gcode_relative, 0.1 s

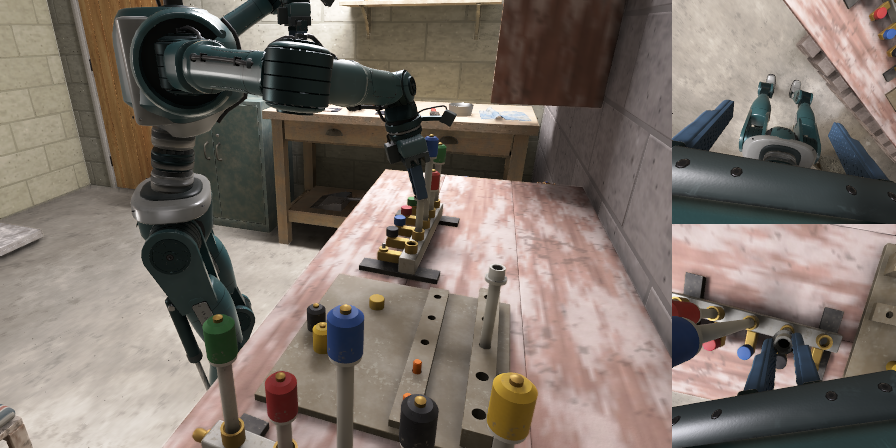R 474 -305 154, 29 -5 -96, -16 -99 0, 20. L 298 61 389, 0 0 -100, 0 -100 0, 110. Base. Camera 96 -1094 458, 23 89 -40, 97 -25 0

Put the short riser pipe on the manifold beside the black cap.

T1 G91 G1 X0.0 Y0.0 Z0.0 A0.0 B0.0 C0.0 S0.0
